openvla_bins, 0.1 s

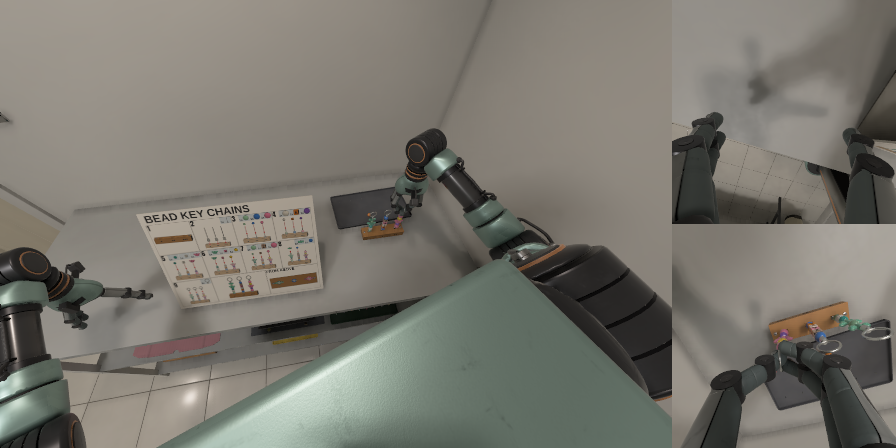R 214 -46 723, 1 58 81, -100 -6 5, 0, tips 0 -6 144, 12 2 144, -12 4 146. L -584 222 591, 0 58 81, 90 -36 26, 126, tips 0 75 145, 12 -74 147, -12 -74 147. Base. Camera 1486, 0 -58 -81

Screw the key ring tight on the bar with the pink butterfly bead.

128 127 128 127 152 161 0 128 129 129 128 128 128 128 127 129 128 128 128 128 128 128 255 128 128 128 128 128 128 128 128 128 128 128 128
